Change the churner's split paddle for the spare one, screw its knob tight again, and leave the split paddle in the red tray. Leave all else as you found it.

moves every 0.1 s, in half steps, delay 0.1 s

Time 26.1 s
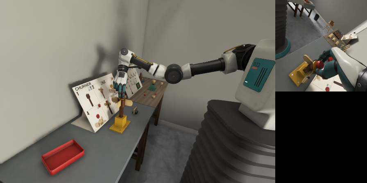C522 R486580429500600500494500400027t516525625i524568625m506566625r490542556l478542551e558540426

R506498499500560500500t500496500i500505500m500505500r500500503l500499501
R505496497500574500500i500502500r500499504l500498505
R503496497500590500500t499499500r500497504l500499504
R503498497500604500500m501501500r500499505
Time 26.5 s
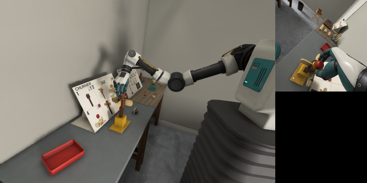C522 R486580429500600500449500414036t516521625i524572625m506571625r490541559l478540554e569556427

R501498496498610500500t500501500r500499504l501500502
R501496496500610500500t500501500r500501503
R501496496500612500500r500500502l500500502
R501496496500610500500r500500502l500500502
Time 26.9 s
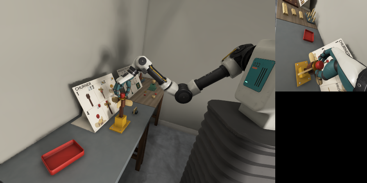C522 R486580429500600499401500485035t515522625i524572625m507572625r490540564l479540557e577568415

R500498498500610498500
R500498498502610498500
R501498496502612498500l500499501
R501496496502610498500
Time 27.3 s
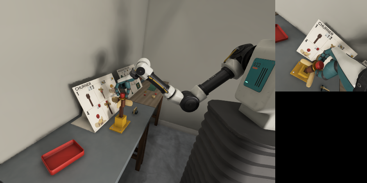C522 R486580429499600499421500561035t515522625i524572625m507572625r490540566l478539559e575567398

R501496496501608496500
R501496496501610496500l501500500
R500496498500612498500
R502496498502604498500
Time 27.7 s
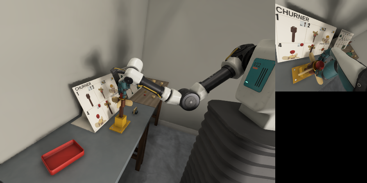C522 R486580429500600499478501598035t515522625i524572625m507572625r490540566l479539559e565556393

R502496498500588498500
R503494497500578498500
R502494498500560500500t500506500i500495500m500495500
R504494499500530500500
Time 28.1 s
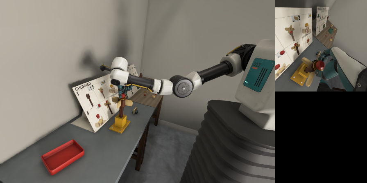C522 R486580429500600500543500590033t515523625i524570625m507571625r490540566l479539559e554539396

Rt500506500i500495500m500495500
Rt500501500m500499500
R503496497500498500500t500508498i499497499m500497499
Rt501515495i499495498m499494497r500500497l500500498
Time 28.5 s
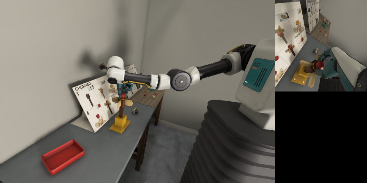C522 R486580429500600500546500589026t515526625i524567625m507568626r490540566l479539559e554538396

Rt501520494i499492498m499491497
Rt501518495r500500497l501500497
R502496498500478500500i498491498m500491497r500500497
R502496498500448500500r500500497l501501498
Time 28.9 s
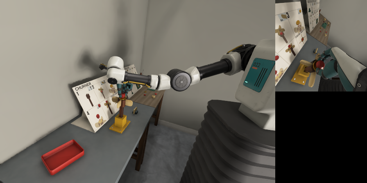C522 R486580429500600500541500591024t515528624i524567625m506568625r490540562l479539556e555540396

R503496497500428502500r500500497l500500498
R503496497502414502500
R502496498502400500500r500501497l500500498
R502496498502394500500
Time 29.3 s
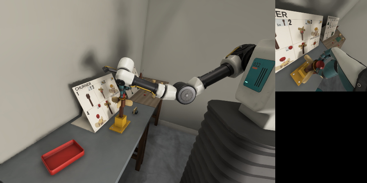C522 R486580429500600499481501598024t516528624i523567625m506567625r490540559l479539554e566557393

R502496498500392500500
R502496498500392500500t500518495r499501498l500501498
R502496498502390502500
R502496498502390502500
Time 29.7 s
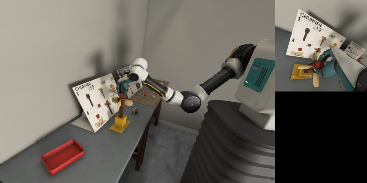C522 R486580429500600500417500556024t516528624i523566625m506567625r490541556l479540552e575567398

R500496498500390500500r500502499l500501499
R500496498500392500500
R500496498500390500500
R500496498498390500500
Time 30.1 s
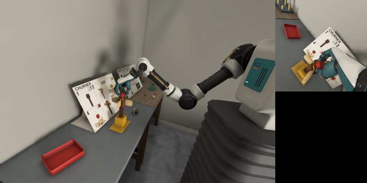C522 R486580429500600501402500481024t516528624i523566625m506567625r490543556l478541551e577568415

R500496498498392500500
R500496498498390500500
R500496498498392500500t499518494
R502496498498404500500
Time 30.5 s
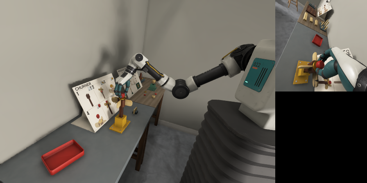C522 R486580429500600501445500417024t516528624i523566625m506567625r490543556l478541551e568556426

R502496498498422500500
R500496498498430498500
R503494497498446498500t499509498i500496499m500496499
R503494497500470498500t500500501i500499500m500499500
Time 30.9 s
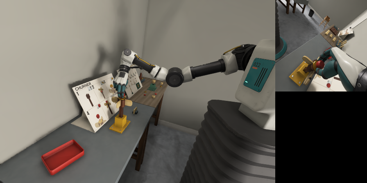C522 R486580429499600500491500400024t516528624i523567625m506567625r490543556l478541551e558539426

R503494497500504498500t500498500i500502500m500502500
R505494497500536500500t500496500i499504500m500504500
R507496497500556500500i499504500m500505500
R507496497500568500500i500503500m500502500
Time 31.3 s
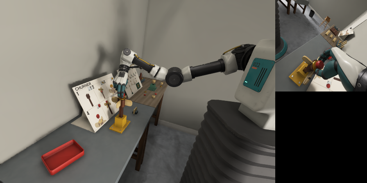C522 R486580429500600500473500404032t516523625i523570625m506571625r490543556l478541551e562547427

R502496498500586500500t500498500r500499502l500499501
R501498496500600500500
R501498494498606500500t499499500r500498506l501498505
R503496497498610500500m500501500r500499504l501499504
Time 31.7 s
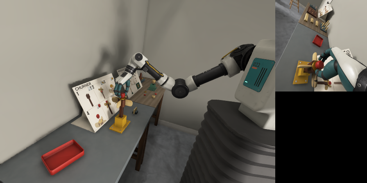C522 R486580429500600499413500451035t515522625i523572625m506571625r490541560l478539554e574563424

R501496496500610500500r500497504
R501498496500610500500r500498503l500500502
R501498496500610498500r500499503
R502498498502612498500l500500502
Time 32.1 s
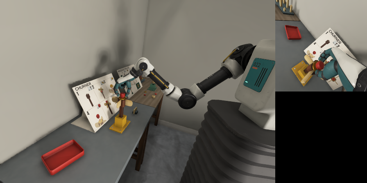C522 R486580429500600498402500519036t515522625i523572625m506572625r490539564l478539556e577569407

R500496498502610498500r500500502
R501496496502608498500r500501502l500500502
R501496496501610496500
R501498496501612496500
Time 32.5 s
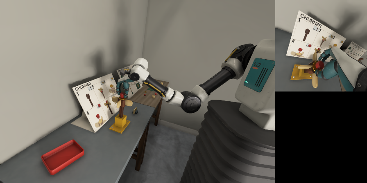C522 R486580429499600499445501584036t515522625i523572625m506572625r490540566l478539559e572564394

R500496498500610498500l501500501
R501496496500606498500
R502494498502594498500
R502494498500582498500
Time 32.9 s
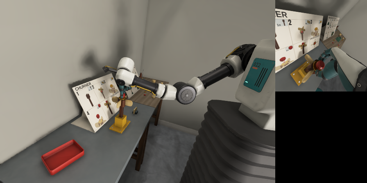C522 R486580429500600500516500599036t515522625i523572625m506572625r490540566l479539559e560549394

R502496498500568500500t500506500i500495500m500495500
R502494498500540500500
Rt500505500i500495500m500495500
R505496497500500500500t500501500m500499500
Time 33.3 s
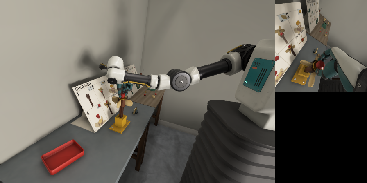C522 R486580429500600500547500588028t515526625i523568626m506569626r490540566l479539560e554538396

Rt501508498i500497499m500496498r500500499l500500499
R503496497t501515496i499494498m500494497r500500497l500500497
Rt502520494i499492498m500491497
Rt501518495i499492498r500500497l501500497
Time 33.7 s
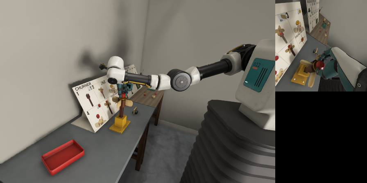C522 R486580429500600500546500589025t515528624i523567625m506568625r490540564l479539557e554538396

R500496498500486500500t501518495i499491498r500500497
R500496498500456500500m500490497r500500497l501501498
R503496497500434500500r500500497l500500498
R505496497500418502500
